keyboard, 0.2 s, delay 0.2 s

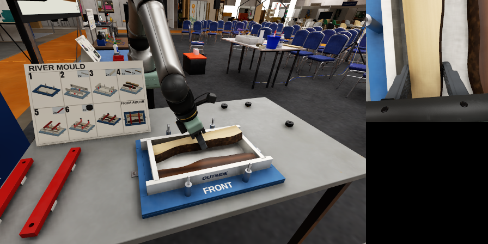R 72 379 479, 40 91 12, 28 0 -96, 46. Base. Camera 437, 1 53 85, 100 -3 0

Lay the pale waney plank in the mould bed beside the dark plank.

> f4 x10
